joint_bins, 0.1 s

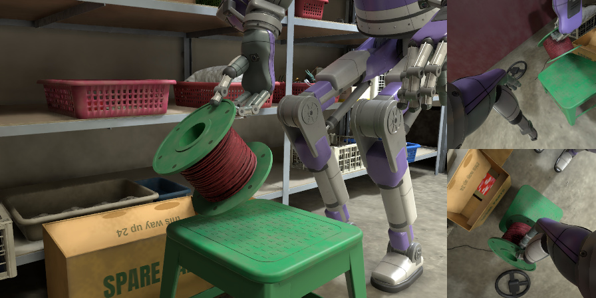R joints 74 4 -65 81 13 -80 -115, 557 61 473, 85 3 -52, -52 6 -85, 0, tips 16 41 124, 19 56 126, 3 55 125, -12 54 121. L joints 0 33 10 129 21 -52 17, 356 299 483, 0 0 -100, -100 0 0, 96, tips 15 12 123, 21 -106 124, 4 -106 125, -13 -107 122. Torso joints 168. Camera 961 581 519, -61 -77 -18, -78 62 0

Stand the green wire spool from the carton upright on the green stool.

126 126 120 127 124 134 123 0 128 128 128 128 128 128 128 128 128 128 128 128 128 128 128 128 128 128 128 255 128 128 128 128 128 128 128 128 128 128 128 128 128
